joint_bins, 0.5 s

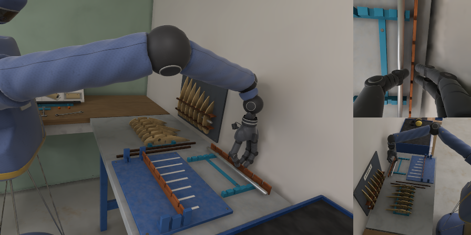R joints 111 21 -128 62 -70 30 121, 1003 -260 47, 4 1 -100, 99 16 4, 13, tips 0 -19 176, 15 16 178, -15 17 178. Torso joints 576. Base. Camera 439 -945 497, 32 89 -32, 95 -30 11

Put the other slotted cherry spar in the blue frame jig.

127 128 128 128 129 127 128 27 128 127 129 128 130 127 128 129 128 128 128 128 128
